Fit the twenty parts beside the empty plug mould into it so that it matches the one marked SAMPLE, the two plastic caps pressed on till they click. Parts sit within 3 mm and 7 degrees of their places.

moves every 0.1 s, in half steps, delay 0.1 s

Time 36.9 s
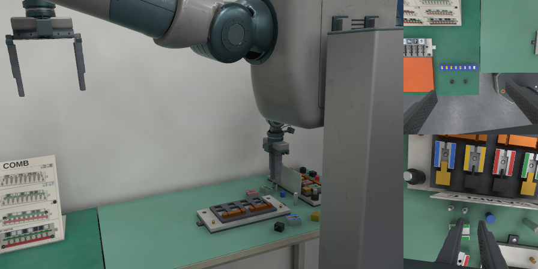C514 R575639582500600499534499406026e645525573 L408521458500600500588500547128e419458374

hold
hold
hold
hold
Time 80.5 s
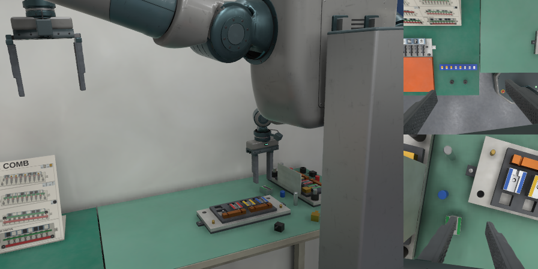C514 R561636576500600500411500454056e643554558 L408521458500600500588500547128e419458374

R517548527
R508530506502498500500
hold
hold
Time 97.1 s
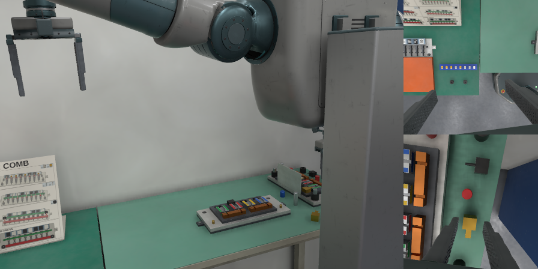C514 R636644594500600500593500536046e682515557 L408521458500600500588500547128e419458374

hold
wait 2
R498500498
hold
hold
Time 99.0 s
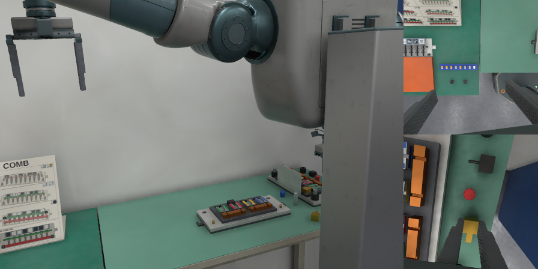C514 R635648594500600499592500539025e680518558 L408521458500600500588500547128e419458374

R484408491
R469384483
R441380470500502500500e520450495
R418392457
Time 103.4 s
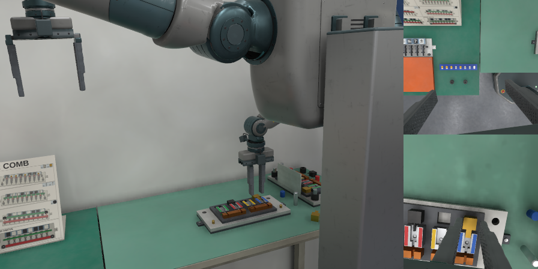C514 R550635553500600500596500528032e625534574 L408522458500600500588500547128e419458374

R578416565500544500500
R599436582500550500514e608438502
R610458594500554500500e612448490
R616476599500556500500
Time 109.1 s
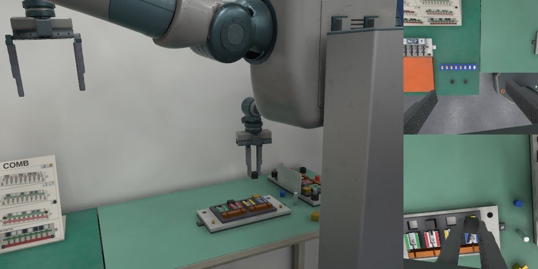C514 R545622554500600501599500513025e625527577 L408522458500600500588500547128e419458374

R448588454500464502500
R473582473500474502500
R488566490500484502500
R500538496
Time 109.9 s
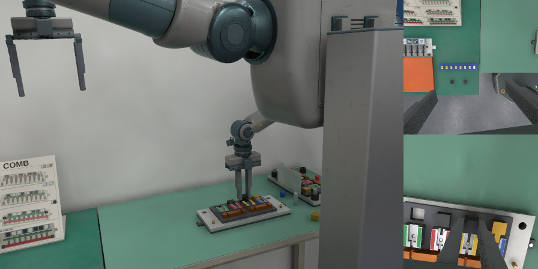C514 R535641547500600500594500534025e609539572 L408522458500600500588500547128e419458374

hold
hold
R504498498
hold
R504498498
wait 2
R504498500
R504498502
R502502502
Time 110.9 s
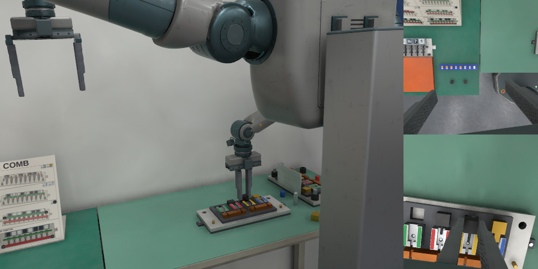C514 R536641546500600500594500534025e609539572 L408522458500600500588500547128e419458374

R502506500
R502510498
R502512500
R502512500
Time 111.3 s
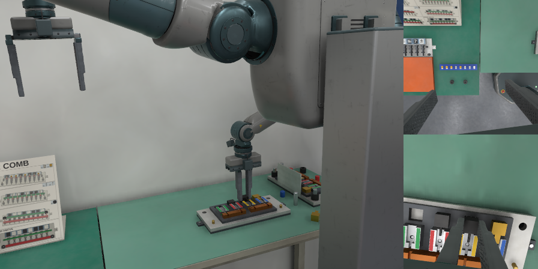C514 R536642547500600500594500534025e609540571 L408522458500600500588500547128e419458374

hold
R504502498
hold
hold
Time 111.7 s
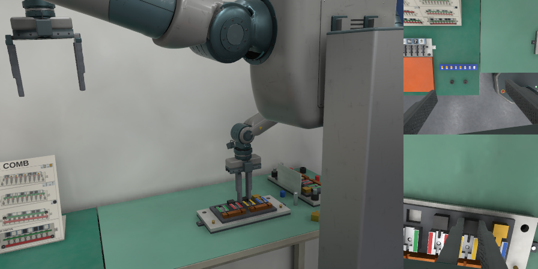C514 R536644547500600500594500534025e609540571 L408522458500600500588500547128e419458374

hold
R502498500500500500510
R502498500500500500507
hold
hold
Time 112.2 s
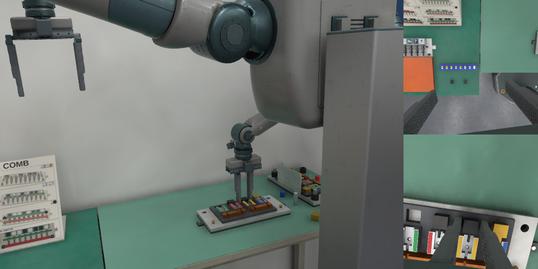C514 R536644547500600500594500534034e609540571 L408522458500600500588500547128e419458374

R504488498
R508464496502504500500
R526446489502514500500
R561442472500528500500e554476514
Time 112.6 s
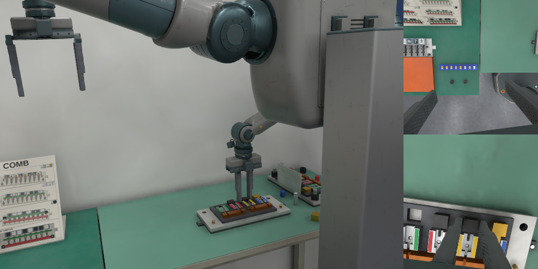C514 R536642546500600501594500534032e610539571 L408522458500600500588500547128e419458374

R598452456500540500500
R626466443498548500500
R639480435498552500514
R645490433498554500500
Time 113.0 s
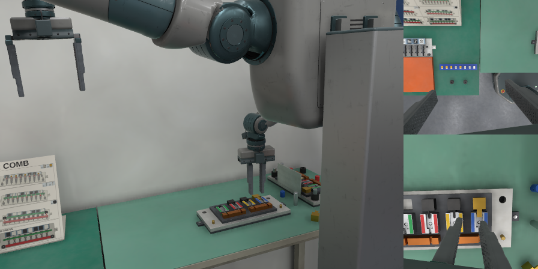C514 R550633540500600501599500513032e623537573 L408522458501600500588500547128e419458374

R647500432500554500500
R645508433500554500500
R641520435500554500500
R628536441500552500500
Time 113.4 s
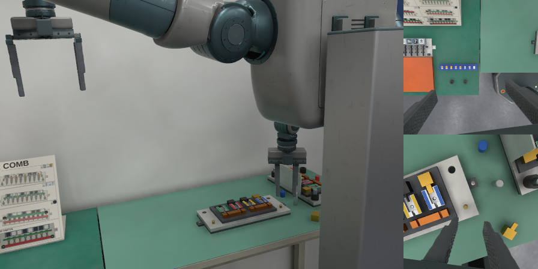C514 R575632528500600501598501480046e647541566 L408521458500600500588500547128e419458374

R604550452500546500500
R569558469500534500500e554516460
R537550483500522500500
R514530495
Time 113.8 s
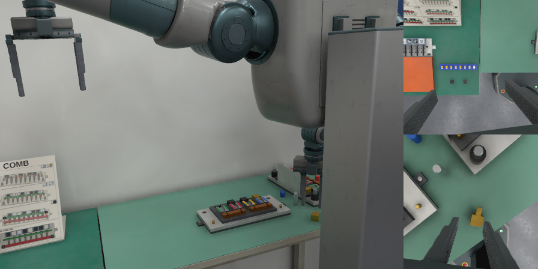C514 R594640520500600501589501454046e665544556 L408521458500600500588500547128e419458374

R504512498
hold
hold
hold
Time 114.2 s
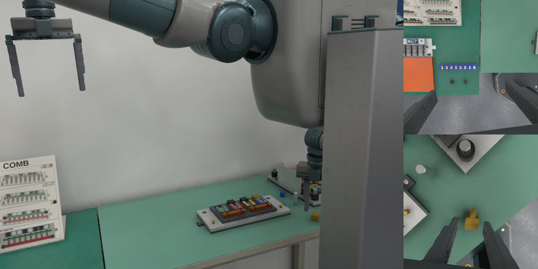C514 R595644519500600501586501449046e665545554 L408522458500600500588500547128e419458374

R504510498
R504522496
R504526496
R502522498
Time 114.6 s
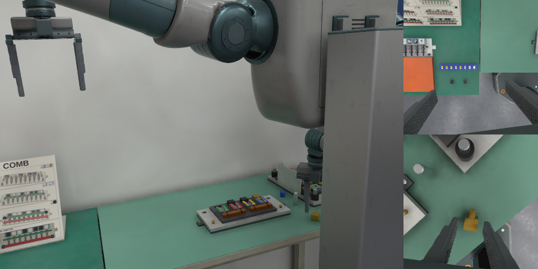C514 R595646519500600501586500450046e665546554 L408521458500600500588500547128e419458374

hold
R502506500500500500460
R502500498500500500460
R502500498500500500474
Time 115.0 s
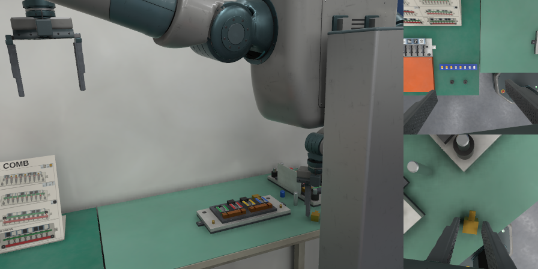C514 R596649519500600501586500450025e665547553 L408521458500600500588500547128e419458374

hold
R500496498
R496474500500508500500
R488448502500520500500
R464428509500540500500
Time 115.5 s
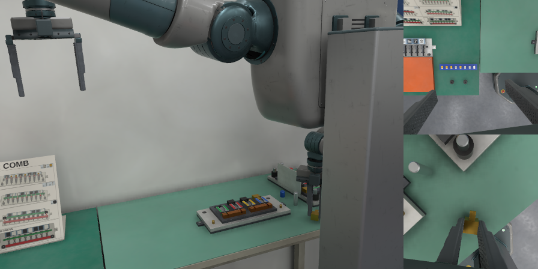C514 R595645519500600501584500446025e665546554 L408521458500600500588500547128e419458374

R435424514498560500500
R407436520500574500500e435524520
R391452524500582500500e415536517
R383470526500586500500e404546510
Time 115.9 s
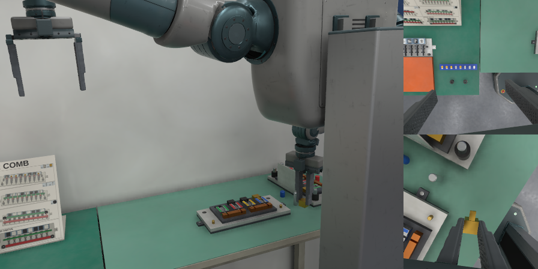C514 R580634522500600500555500417025e656550557 L408521458500600500588500547128e419458374

R379482525500590500500e402554500
R379490523500592502500e398556492
R377494523502592502500
R379496525502592502500
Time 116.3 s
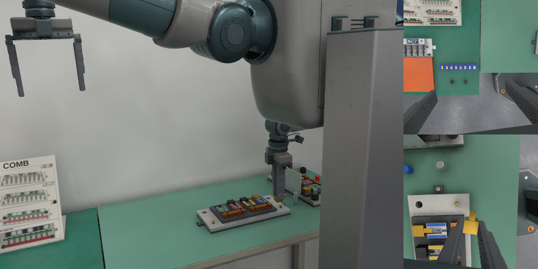C514 R559632527501600499503499400025e638559556 L408522458500600500588500547128e419458374

R377498525502594500500
R377498525500594500500
R377500525502592500500
R379504525502588500500
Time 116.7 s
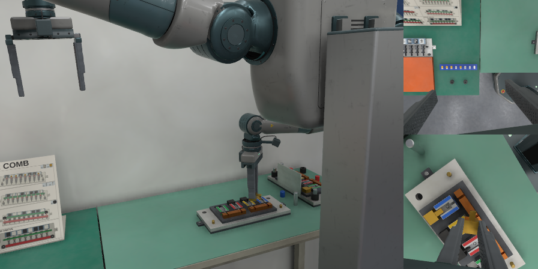C514 R537632532501600499448499414025e619568551 L408522458500600500588500547128e419458374

R379508525502586500500
R385516524502582502500e393514468
R397524522502576502500e403502478
R427534517504558502500e431500481
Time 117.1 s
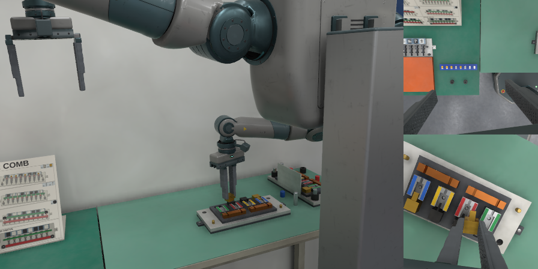C514 R518634535501600498416500445025e604572546 L408522458500600500588500547128e419458374

R457540512502538502500
R484530505502520502500
hold
R502502500
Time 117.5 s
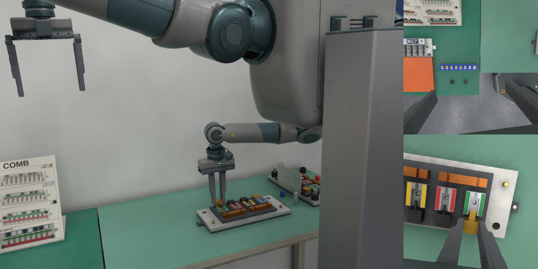C514 R510640537501600499406500466025e595572543 L408522458500600500588500547128e419457374

hold
hold
hold
R502500500
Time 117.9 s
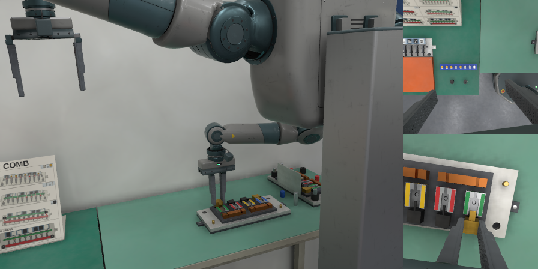C514 R510640537500600499406500466025e595572543 L408522458500600500588500547128e419458374

R502502500500498500500
R502506500
R502510500
R502512500
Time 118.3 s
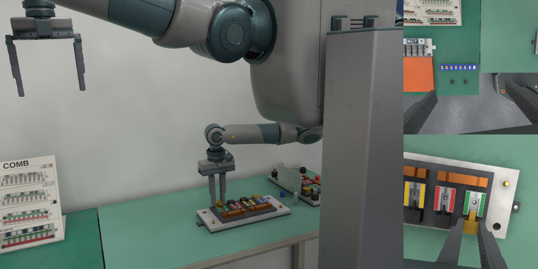C514 R510641538501600499406500466025e595572543 L408522458500600500588500547128e419458374

R504512500
R504510500
hold
hold
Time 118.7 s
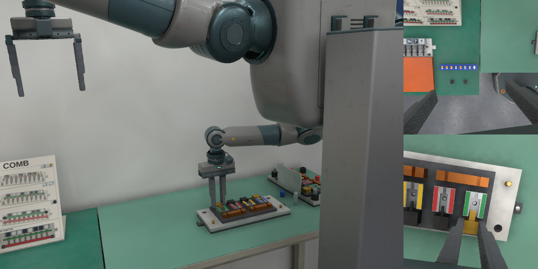C514 R510644538501600499406500466025e595573542 L408522458500600500588500547128e419458374

R502500498500500500510
R502500498500500500507
hold
hold
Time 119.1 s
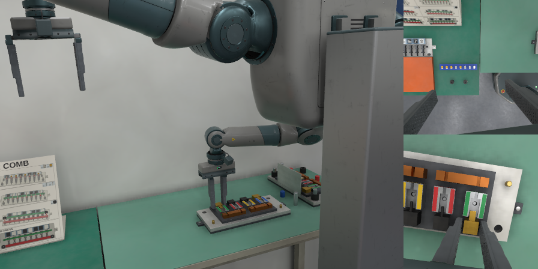C514 R510644538501600499406500466032e595573542 L408522458500600500588500547128e419457374

hold
R504478500
R510454500
R538438505
R574436511
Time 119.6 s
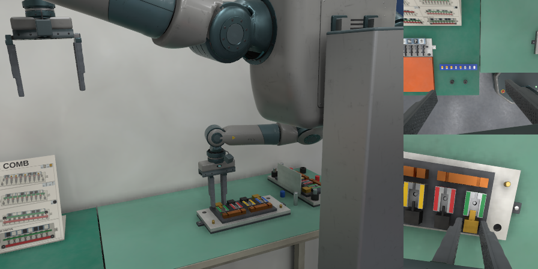C514 R511639538500600499406500465032e597572544 L408522458500600500588500547128e419457374

R609450516
R633464519500500500504
R647480522
R653488522
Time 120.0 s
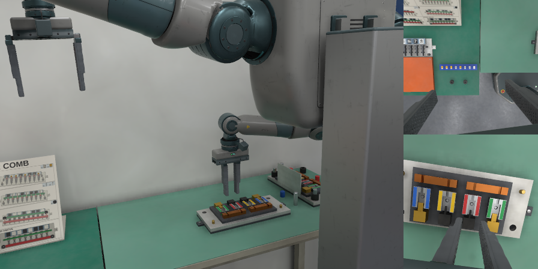C514 R529631541500600500406499466036e618570549 L408522458501600500588500547128e419458374

R653496522
R651498522
R651502522
R651504522500500500500
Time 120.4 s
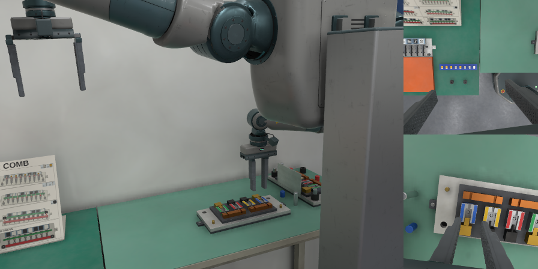C514 R556630544500600500406499466036e644564549 L408522458500600500588500547128e419458374

R643510522
R633516519502500500500
R604524514
R570532509
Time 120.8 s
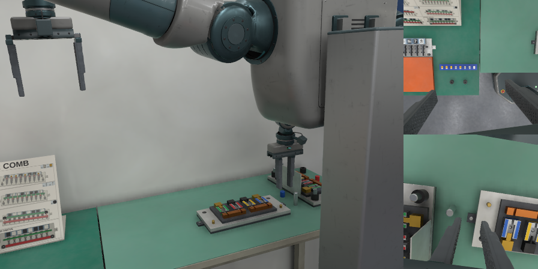C514 R578632548499600500406499466036e663557546 L408521458500600500588500547128e419458374

R536526505
hold
hold
hold
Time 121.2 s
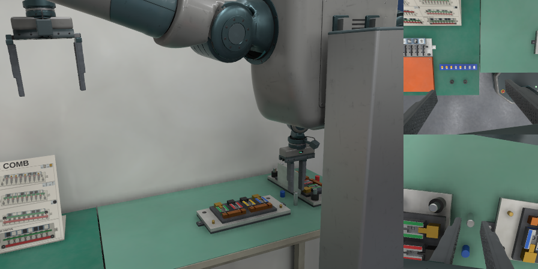C514 R587637549500600500406500466036e670554544 L408522458500600500588500547128e419458374

hold
R502516498
R500530500
R500536500
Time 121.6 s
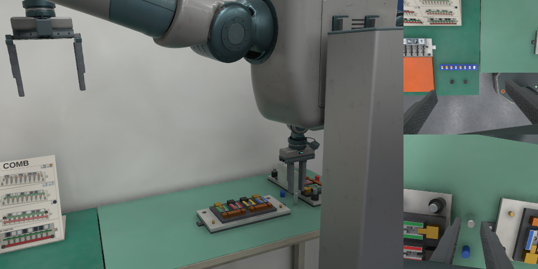C514 R586639549500600500406500466036e670555543 L408521458500600500588500547128e419458374

R502530500
R502518498
R502508500
hold
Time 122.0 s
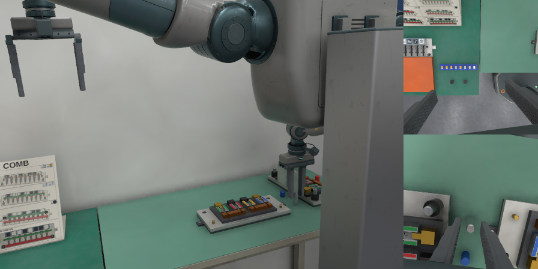C514 R586643549500600500406500466036e669557542 L408522458500600500588500547128e419458374

hold
R502500500500500500464
hold
hold
R502498498
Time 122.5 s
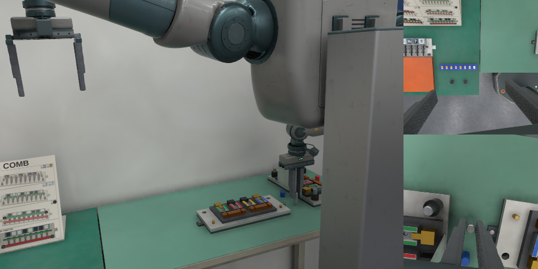C514 R586643549500600500406500466015e669557542 L408522458500600500588500547128e419458374

R500494498
R498478498
R492458502
R474444509
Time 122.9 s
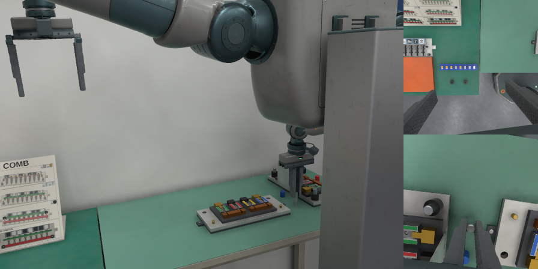C514 R586641549500600500406500466015e669557542 L408522458500600500588500547128e419458374

R449442516e455498534
R421456523
R401474528
R401494528
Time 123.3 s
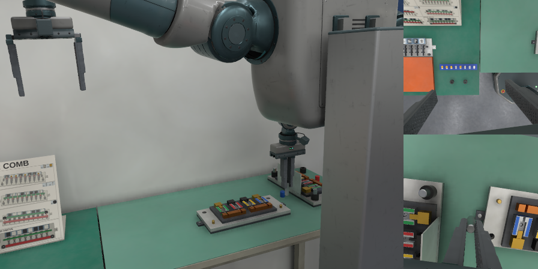C514 R574632553500600500406500466015e658558549 L408521458500600500588500547128e419458374

R413508525
R443522516
R470528509
R490522504
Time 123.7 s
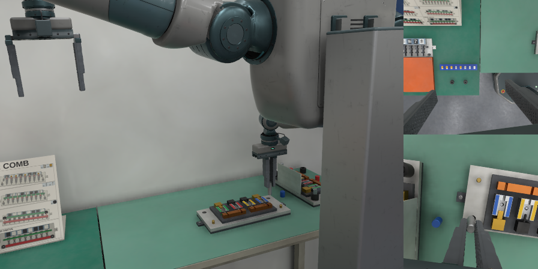C514 R562635557500600500406500466015e647561551 L407522458500600500588500547128e419458374

hold
R502502500
hold
hold
hold
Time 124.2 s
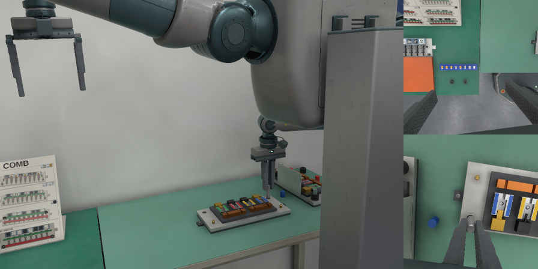C514 R561637557500600500406500466015e646563550 L408521458500600500588500547128e419458374

R502500500
R504504502
R504508502
R502512500
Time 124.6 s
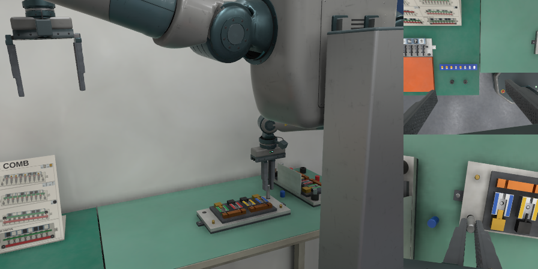C514 R561638557500600500406500466015e646563550 L408522458500600500588500547128e419458374

R502512500
R502512500
R502512500
R502510498
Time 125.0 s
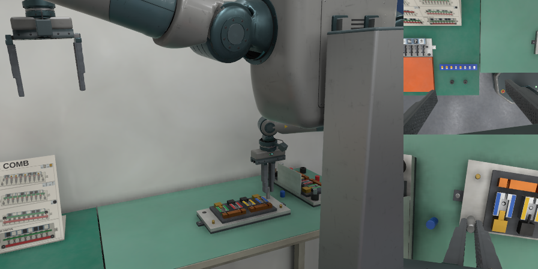C514 R561640557500600500406500466015e645564549 L408522458500600500588500547128e419458374

hold
hold
hold
R502500500500500500510
R502500500500500500507
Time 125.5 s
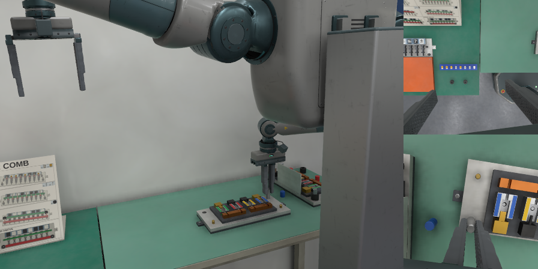C514 R561641557500600500406500466015e645564549 L408522458500600500588500547128e419458374

hold
R502498498
R502494498
R502474498
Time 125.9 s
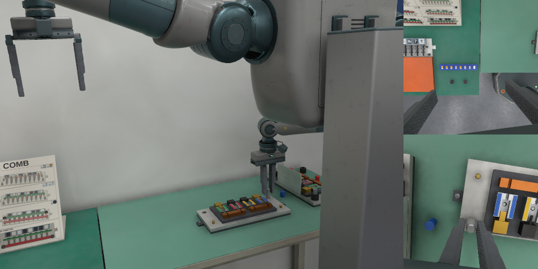C514 R561641557500600500406500466022e645564549 L408522458500600500588500547128e419458374

R504450502500496500500
R508430512500480500500
R513422527502462500500
R522428545502444500500
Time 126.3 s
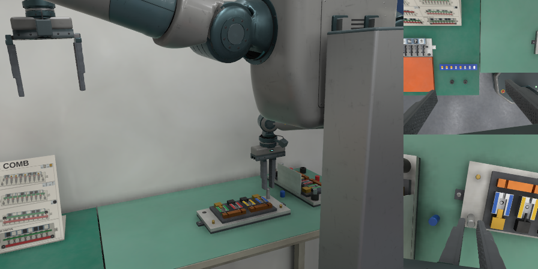C514 R561633558500600501409500459022e647559553 L408522458500600500588500547128e419458374

R528442561502432500500
R535456575502424500500
R537468581502420500514
R539478584502418498500
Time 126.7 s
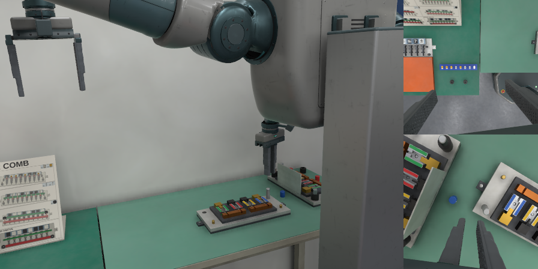C514 R565624568499600502428501430022e650551558 L408522458500600500588500547128e419458374

R537484585504414498500
R539490586504412498500
R539492588504412498500
R541496586504410498500
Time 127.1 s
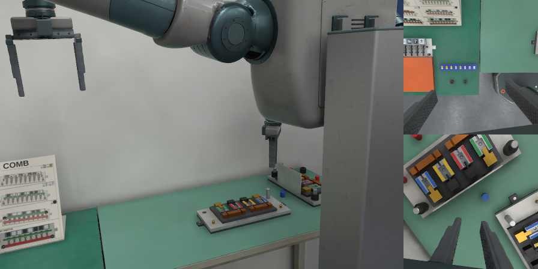C514 R572621583499600503472503404036e655541563 L408522458500600500588500547128e419458374

R539496588504410498500
R539498588506408498500
R539498586506410496500
R539500586506410496500
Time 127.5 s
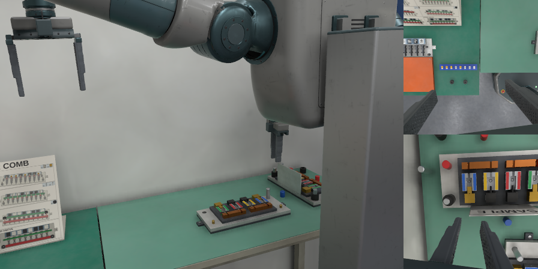C514 R579620600498600505533506406036e658533565 L408521458500600500588500547128e419458374

R539502586506410496500
R539506588506412496500
R537510585506414494500
R537518583506416494500
